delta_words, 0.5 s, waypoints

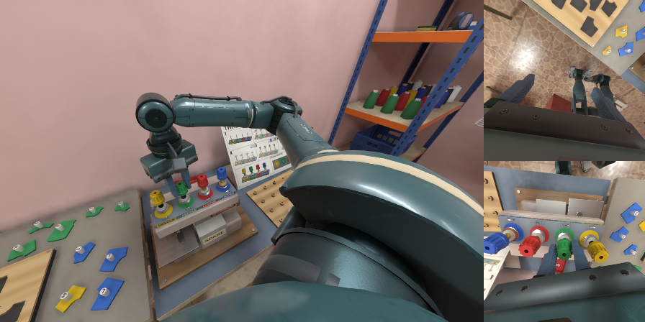R -164 319 302, 1 100 1, -66 1 -75, 29. L -436 229 -158, 0 100 0, 63 0 78, 110. Base. Head -51 37. Camera 1341, 0 60 80, 100 0 0

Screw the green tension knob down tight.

R right 0 cw 61 close 29 L right 0 B500500500 E501500
